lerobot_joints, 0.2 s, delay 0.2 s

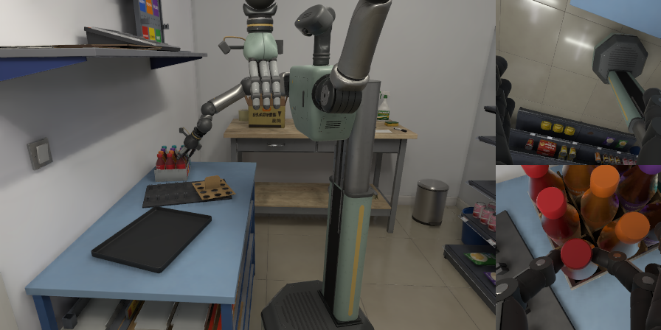R joints 84 65 -106 98 -45 -39 -130, 636 -457 133, 57 -29 -77, -45 -89 0, 22, tips 0 -22 144, 23 78 145, 0 18 147, -23 77 145. L joints 3 147 5 101 -84 57 -165, 386 456 541, 0 0 -100, 0 -100 0, 126, tips 0 76 145, 23 -74 147, 0 -74 147, -23 -74 147. Torso joints 837. Base. Camera 539 1220 636, -15 -93 -32, -99 16 -1
{"right_j1.pos": 84.1, "right_j2.pos": 64.8, "right_j3.pos": -105.8, "right_j4.pos": 98.5, "right_j5.pos": -44.7, "right_j6.pos": -39.0, "right_j7.pos": -130.3, "right_grip.pos": 17, "right_thumb_x.pos": 0.0, "right_thumb_y.pos": -21.7, "right_thumb_z.pos": 144.4, "right_index_x.pos": 23.0, "right_index_y.pos": 78.0, "right_index_z.pos": 145.3, "right_middle_x.pos": 0.0, "right_middle_y.pos": 18.1, "right_middle_z.pos": 146.5, "right_ring_x.pos": -23.0, "right_ring_y.pos": 77.0, "right_ring_z.pos": 145.2, "left_j1.pos": 3.5, "left_j2.pos": 146.6, "left_j3.pos": 4.9, "left_j4.pos": 100.6, "left_j5.pos": -84.3, "left_j6.pos": 56.9, "left_j7.pos": -165.4, "left_grip.pos": 100, "left_thumb_x.pos": 0.0, "left_thumb_y.pos": 75.7, "left_thumb_z.pos": 144.9, "left_index_x.pos": 23.0, "left_index_y.pos": -74.1, "left_index_z.pos": 146.5, "left_middle_x.pos": 0.0, "left_middle_y.pos": -74.1, "left_middle_z.pos": 146.5, "left_ring_x.pos": -23.0, "left_ring_y.pos": -74.1, "left_ring_z.pos": 146.5, "t1.pos": 836.6, "forward.pos": 0.0, "left.pos": 0.0, "turn_left.pos": 0.0}

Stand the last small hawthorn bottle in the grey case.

{"right_j1.pos": 88.0, "right_j2.pos": 66.6, "right_j3.pos": -102.7, "right_j4.pos": 102.2, "right_j5.pos": -53.2, "right_j6.pos": -38.3, "right_j7.pos": -127.0, "right_grip.pos": 21, "right_thumb_x.pos": 0.0, "right_thumb_y.pos": -24.6, "right_thumb_z.pos": 144.4, "right_index_x.pos": 23.0, "right_index_y.pos": 77.9, "right_index_z.pos": 145.4, "right_middle_x.pos": 0.0, "right_middle_y.pos": 19.2, "right_middle_z.pos": 145.6, "right_ring_x.pos": -23.0, "right_ring_y.pos": 77.1, "right_ring_z.pos": 145.1, "left_j1.pos": 3.5, "left_j2.pos": 146.6, "left_j3.pos": 4.9, "left_j4.pos": 100.6, "left_j5.pos": -84.4, "left_j6.pos": 56.9, "left_j7.pos": -165.4, "left_grip.pos": 100, "left_thumb_x.pos": 0.0, "left_thumb_y.pos": 75.7, "left_thumb_z.pos": 144.9, "left_index_x.pos": 23.0, "left_index_y.pos": -74.1, "left_index_z.pos": 146.5, "left_middle_x.pos": 0.0, "left_middle_y.pos": -74.1, "left_middle_z.pos": 146.5, "left_ring_x.pos": -23.0, "left_ring_y.pos": -74.1, "left_ring_z.pos": 146.5, "t1.pos": 836.7, "forward.pos": 0.0, "left.pos": 0.0, "turn_left.pos": 0.0}
